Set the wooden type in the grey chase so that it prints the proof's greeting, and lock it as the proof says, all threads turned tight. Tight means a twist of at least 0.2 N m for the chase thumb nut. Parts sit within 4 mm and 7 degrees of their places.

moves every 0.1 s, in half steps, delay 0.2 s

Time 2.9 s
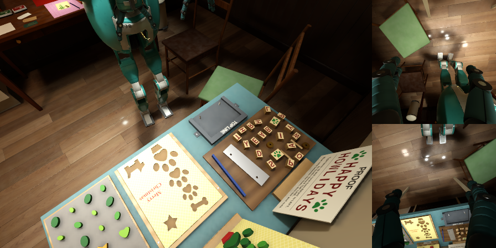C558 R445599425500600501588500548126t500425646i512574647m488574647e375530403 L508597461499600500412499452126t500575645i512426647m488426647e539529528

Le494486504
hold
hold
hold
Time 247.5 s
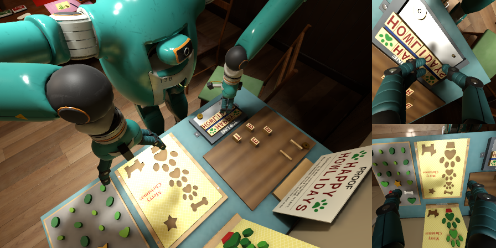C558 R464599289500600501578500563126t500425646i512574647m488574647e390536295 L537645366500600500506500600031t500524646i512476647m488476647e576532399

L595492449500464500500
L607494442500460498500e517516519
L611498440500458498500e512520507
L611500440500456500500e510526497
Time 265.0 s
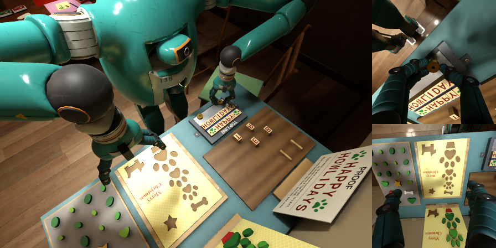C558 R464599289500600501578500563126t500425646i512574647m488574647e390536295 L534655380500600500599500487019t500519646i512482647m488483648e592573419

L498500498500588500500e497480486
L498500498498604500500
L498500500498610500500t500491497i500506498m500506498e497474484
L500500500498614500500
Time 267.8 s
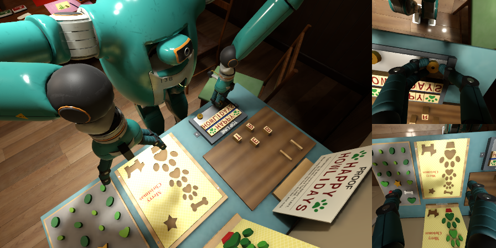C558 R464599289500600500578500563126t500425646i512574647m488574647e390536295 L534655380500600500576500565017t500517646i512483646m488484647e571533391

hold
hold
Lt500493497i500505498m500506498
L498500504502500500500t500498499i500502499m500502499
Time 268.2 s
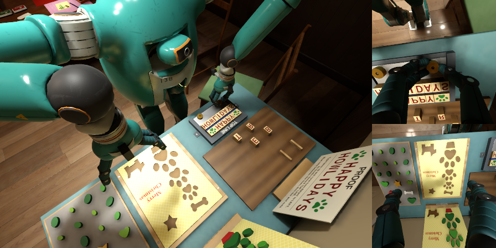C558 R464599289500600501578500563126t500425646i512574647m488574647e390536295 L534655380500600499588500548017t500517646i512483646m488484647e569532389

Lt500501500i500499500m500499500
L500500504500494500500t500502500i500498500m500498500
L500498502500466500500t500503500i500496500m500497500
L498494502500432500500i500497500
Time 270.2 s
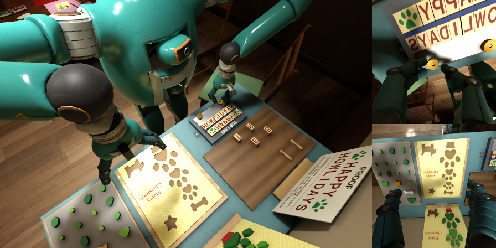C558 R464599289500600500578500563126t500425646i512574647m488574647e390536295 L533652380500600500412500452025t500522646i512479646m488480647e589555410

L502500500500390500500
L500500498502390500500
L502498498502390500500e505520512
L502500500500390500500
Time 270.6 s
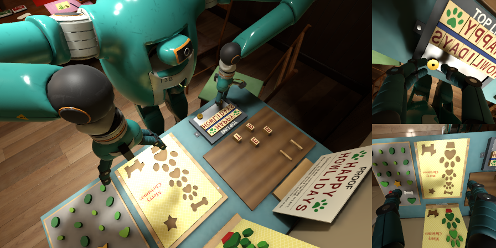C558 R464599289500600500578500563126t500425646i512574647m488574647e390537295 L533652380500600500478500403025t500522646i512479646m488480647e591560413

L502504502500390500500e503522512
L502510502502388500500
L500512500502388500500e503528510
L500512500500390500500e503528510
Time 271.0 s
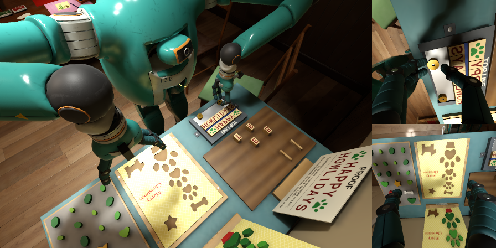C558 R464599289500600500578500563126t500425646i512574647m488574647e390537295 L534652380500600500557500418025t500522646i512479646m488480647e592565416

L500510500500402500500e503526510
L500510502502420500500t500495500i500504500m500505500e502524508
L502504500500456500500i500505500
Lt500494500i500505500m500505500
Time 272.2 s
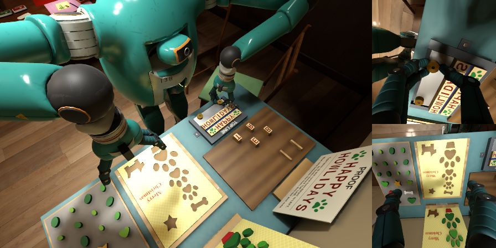C558 R464599289500600501578500563126t500425646i512574647m488574647e390536295 L534655380500600500577500436018t500518645i512482646m488484646e592569417

L498500500500612498500
L500500500498612500500e493474484
L498500500498612500500t500493498i500505499m500505499
L498500500498610500500
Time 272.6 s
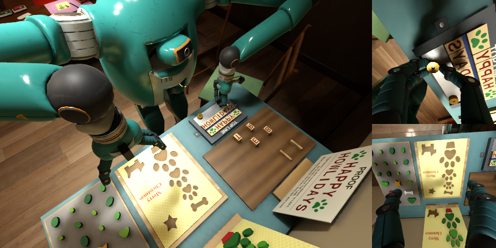C558 R464599289500600501578500563126t500425646i512574647m488574647e390537295 L533655380500600500493500400018t500518645i512482646m488484646e591562412

L500500500500612500500e489472483
L500500502500612500500i500506498m500506498
L500500502498612500500
L500500502498610500500t500492497i500506498e489472481
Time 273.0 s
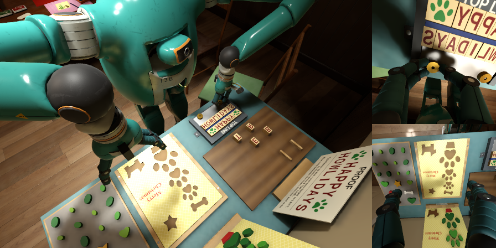C558 R464599289500600500578500563126t500425646i512574647m488574647e390536295 L533655380500600500421500439018t500518646i512482646m488484647e589557409

L500500502500612500500
L500500502500612500500
L500500502500610500500e483470479
L500500502498610500500t500491497
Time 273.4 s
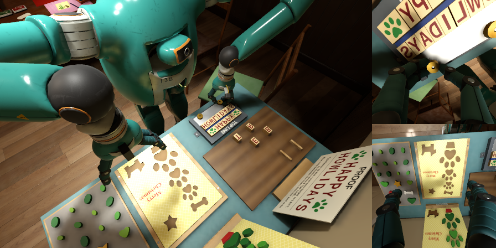C558 R464599289500600501578500563126t500425646i512574647m488574647e390537295 L533655380500600500402500517017t500518645i512483646m488484647e586551405

L500500502498612500500i500507498m500506498e479466475
L500500502500612500500
L500500500500612500500
L502500500500612500500e481478483
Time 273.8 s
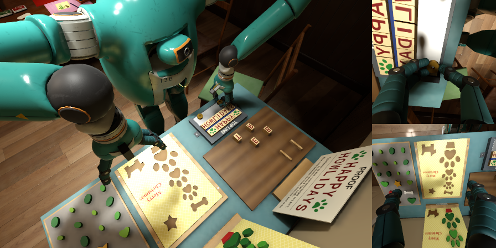C558 R464599289500600501578500563126t500425646i512574647m488574647e390537295 L533655380500600500446500584017t500517645i512482646m488484647e582544399

L502500500500612500500e490488493
L500500500500612500500e498496498
L500500500500612500500e504504504
L500500500500608500500
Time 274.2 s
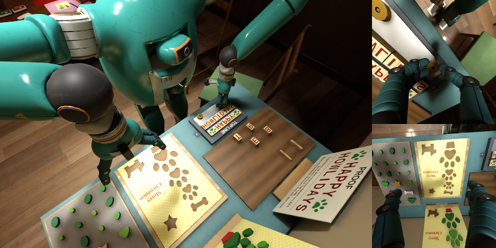C558 R464599289500600500578500563126t500425646i512574647m488574647e390536295 L533655380500600500527500596017t500517645i512483646m488484647e579541397

L500500500500598502500
L500500502500580500500
L500500502500546500500
L500500502500516500500
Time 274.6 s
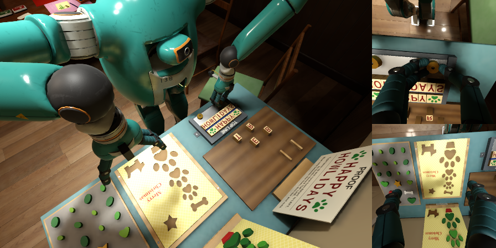C558 R464599289500600501578500563126t500425646i512574647m488574647e390536295 L534655380500600500584500554017t500517645i512483646m488484647e576538395

hold
hold
L498500502500500500500t500494498i500505498m500505498
Lt500498499i500502499m500502499
Lt500501500i500499500m500499500
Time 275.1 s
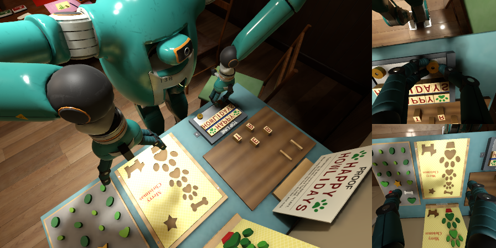C558 R464599289500600501578500563126t500425646i512574647m488574647e390536295 L534655380500600500588500548017t500517645i512483646m488484647e576537394

L500500502500494500500t500502500i500498500m500498500
L498498502502466500500t500503500i500497500m500497500
L498494502502434500500
L500490502500410500500i500499500
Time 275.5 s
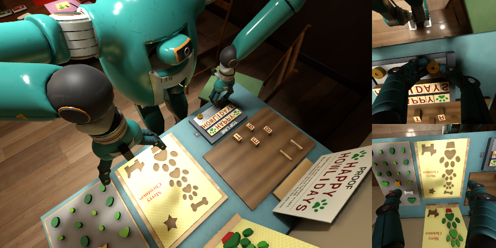C558 R464599289500600501578500563126t500425646i512574647m488574647e390536295 L534655380500600500586500552021t500519646i512481646m488482647e577538395

L500488500500398500500e526518531
L500488500500390500500e519516525
L500490498500390498500m500499500
L498494498502390500500
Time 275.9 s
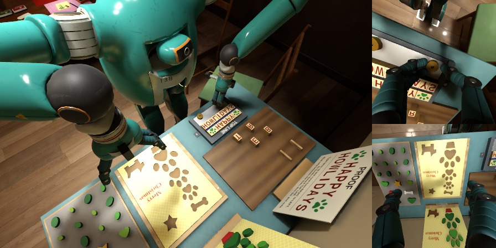C558 R464599289500600501578500563126t500425646i512574647m488574647e390537295 L533653381500600500534500594025t500521646i512479646m488480647e582542401

L498498500502390500500e517526521
L500500500500390500500
L500500498500390500500e513526517
L498502500500390500500
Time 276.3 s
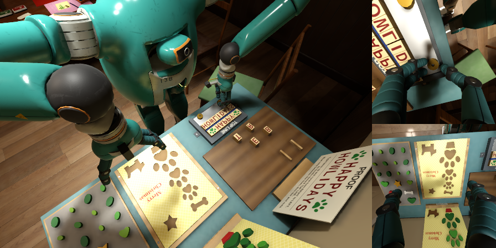C558 R464599289500600500578500563126t500425646i512574647m488574647e390536295 L533652380500600501453500588025t500521646i512479646m488479647e586548406

L498500498500390500500e511524511
L500500498500390500500
L500500498502390500500
L500500498502390500500e507522514
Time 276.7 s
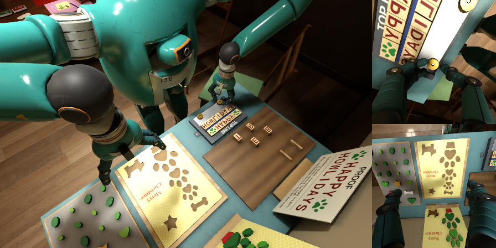C558 R464599289500600501578500563126t500425646i512574647m488574647e390537295 L533652380500600500403500526025t500521646i512479646m488479647e588554409

L500500498500390500500
L500500498500390500500e507520512
L500502500502390500500
L502500498502392500500
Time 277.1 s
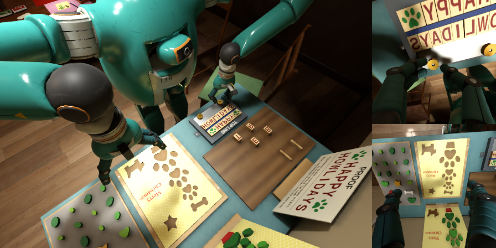C558 R464598289500600500578500563126t500425646i512574647m488574647e390536295 L533652380500600500411500455025t500521646i512479646m488479647e590557412

L502500498500390500500e505518514
L502500500500390500500
L502500500500390500500
L500506500502390500500e505524510
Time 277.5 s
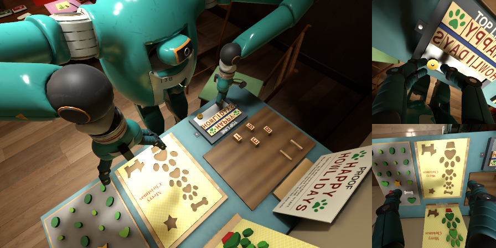C558 R464599289500600500578500563126t500425646i512574647m488574647e390536295 L533652380500600500472500404025t500521646i512479646m488479647e591562414

L500508500502390500500
L500510500500388500500e503526510
L502512502500392500500e503528510
L502510500500404500500e503526510
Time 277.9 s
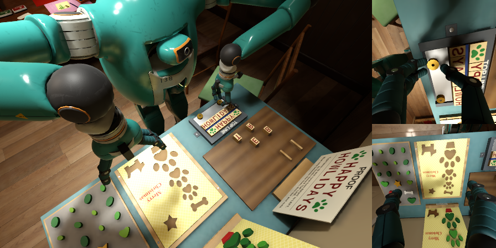C558 R464599289500600501578500563126t500425646i512574647m488574647e390536295 L533653380500600500561500420025t500521646i512479646m488479647e592569417

L502508502502422500500t500496500i500504500m500505500e500522508
L500504500500456500500t500495500i500505500
Lt500495500m500505500
Lt500500499i500499500
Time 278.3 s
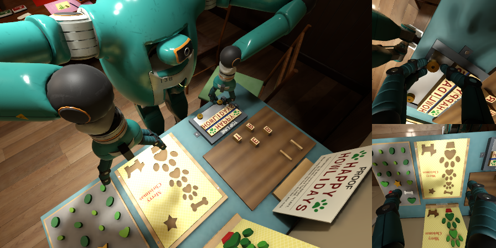C558 R464599289500600500578500563126t500425646i512574647m488574647e390536295 L534655380500600500595500470024t500521646i512480646m488480647e592573419

L500500500500506500500t500496498i500502499m500502499
L500500500500532500500t500493497i500505498m500504498
L500500500500562500500t500491497i500506498m500505498
L498500498500588500500t500494499i500504499m500504499e497480486
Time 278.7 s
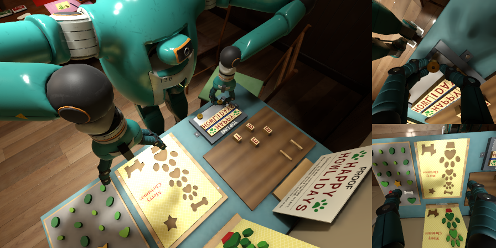C558 R464599289500600501578500563126t500425646i512574647m488574647e390536295 L534655380500600500597500474019t500519645i512482647m488483647e592574419

L498500498500602500500i500504499
L498500500498608500500t500494498e497474484
L498500500498610500500
L498500500500612500500
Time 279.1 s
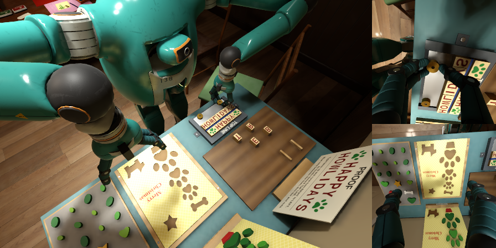C558 R464599289500600500578500563126t500425646i512574647m488574647e390536295 L533655380500600500557500418018t500518646i512482646m488483647e592569416

L498500500500610500500e493474484
L498500500498608500500
L500500500498610500500e493474484
L500500502498610500500
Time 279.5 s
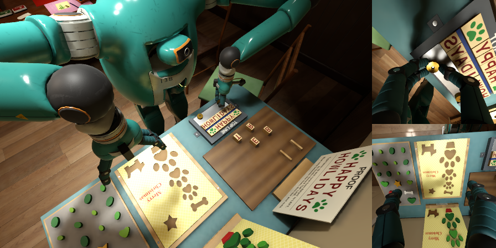C558 R464599289500600500578500563126t500425646i512574647m488574647e390536295 L533655380500600500478500403018t500517645i512482646m488483647e591563413

L500500502498610500500e491474484
L500500500500610500500
L500500500500610498500
L500500502498610500500e489474481
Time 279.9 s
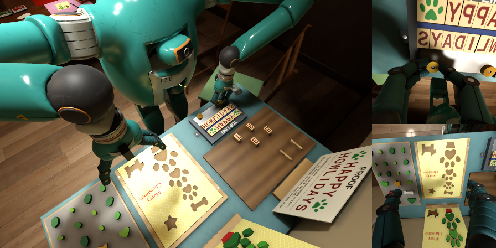C558 R464599289500600501578500563126t500425646i512574647m488574647e390537295 L533655380499600500419499441018t500517645i512482646m488483647e590559410

L500500502498610500500
L500500502500612500500
L500500500500612500500e485468481
L500500500500610500500
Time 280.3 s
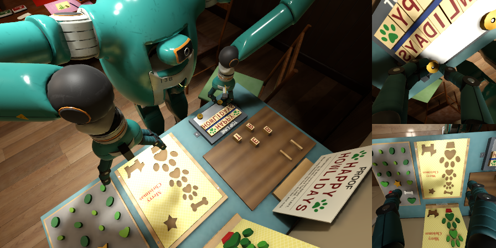C558 R464599289500600501578500563126t500425646i512574647m488574647e390537295 L533655380500600500402500519018t500517645i512482646m488483647e587554406

L502500502500608500500e481466479
L502500502500612502500i500505499m500505498
L500500500500610502500
L500500500500610500500e474468471
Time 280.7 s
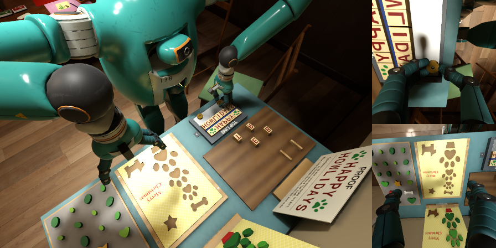C558 R464599289500600501578500563126t500425646i512574647m488574647e390536295 L533655381500600500448500586018t500517645i512482646m488483647e584547402

L500500500498610500500e483478481
L500500500498612500500
L500500502500608500500
L500500502500596500500i500505498
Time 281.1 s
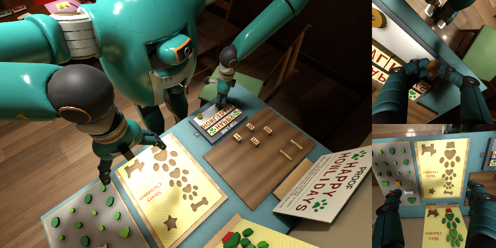C558 R464599289500600501578500563126t500425646i512574647m488574647e390536295 L533655380500600500528500596017t500518645i512483647m488483647e579541397

L500500500500578500500t500493498m500506498
L500500502500546500500i500506498
Lt500492497m500507498
hold
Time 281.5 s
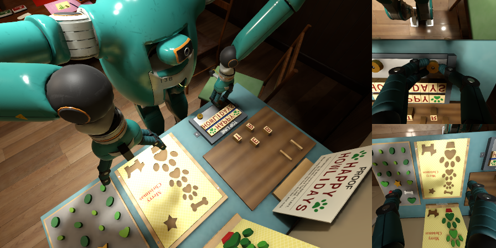C558 R464599289500600501578500563126t500425646i512574647m488574647e390536295 L534655380500600500586500551017t500518645i512483646m488483646e573535392

hold
L498500502502500500500t500496499i500503499m500504499
Lt500501500i500501500m500501500
L500500502500500500500t500502500i500498500m500498500
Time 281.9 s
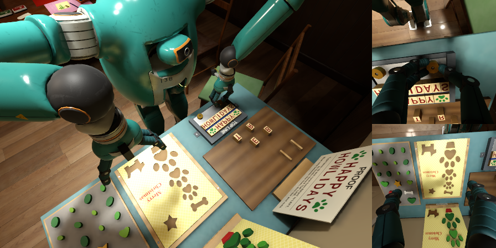C558 R464599289500600501578500563126t500425646i512574647m488574647e390536295 L534655380500600500588500548017t500517645i512483646m488483647e573535392

L500500502500494500500t500503500i500497500m500497500
L500498502500466500500i500497500
L500494500500432500500
L500490500500408500500
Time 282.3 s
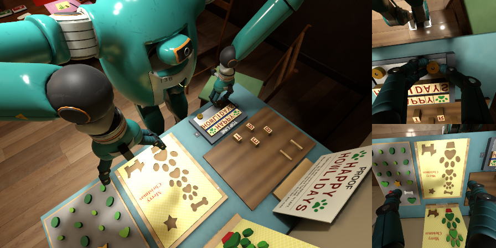C558 R464599289500600501578500563126t500425646i512574647m488574647e390536295 L533655380500600500583500556023t500521646i512480647m488480647e574536393

L498488500500394500500
L498488500500388500500e526520531
L500490500502388500500t500501500e519518525
L500494498502388500500e519524523
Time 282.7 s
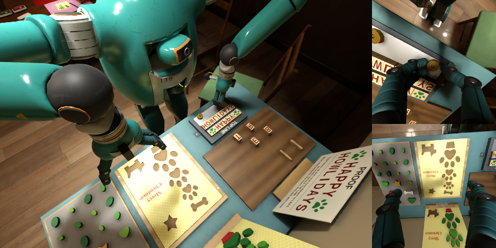C558 R464599289500600501578500563126t500425646i512574647m488574647e390536295 L533653381500600500521500598024t500521646i512479647m488480647e581541400

L498498498500388500500
L498500500500388500500e517530519
L498500500500388500500
L500500498502388500500e513526515
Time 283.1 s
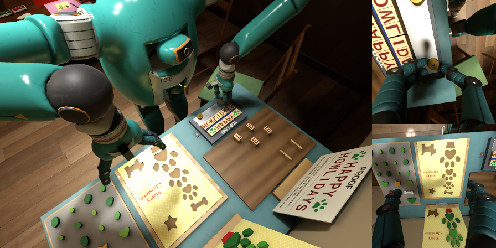C558 R464599289500600501578500563126t500425646i512574647m488574647e390537295 L533652380500600500441500581025t500522646i512479647m488480647e585546405

L500500498502388500500
L500500498500388500500e509524514
L500500498500386500500
L500500498500388500500
